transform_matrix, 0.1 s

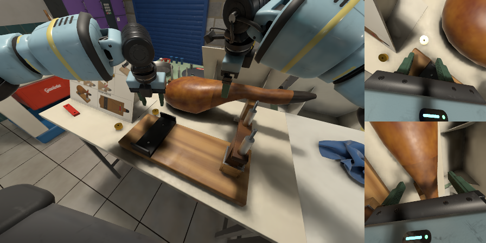R 653 -42 175, 37 -9 -93, 91 -19 38, 110. L 566 222 100, 25 9 -96, 23 -97 -4, 56. Base. Head 14 45. Camera 219 20 377, 69 17 -70, 25 -97 0
right matrix: 0.207 0.908 0.365 0.653 0.978 -0.187 -0.089 -0.042 -0.013 0.376 -0.927 0.175; gripper: 0.110
left matrix: 0.940 0.233 0.250 0.566 0.216 -0.972 0.095 0.222 0.265 -0.035 -0.964 0.100; gripper: 0.056
base: 0.000 0.000 0.000
head: 0.248 0.779

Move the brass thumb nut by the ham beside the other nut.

right matrix: 0.206 0.908 0.365 0.653 0.978 -0.187 -0.089 -0.042 -0.013 0.375 -0.927 0.175
left matrix: 0.867 0.368 0.336 0.594 0.342 -0.930 0.136 0.239 0.363 -0.003 -0.932 0.087; gripper: 0.044
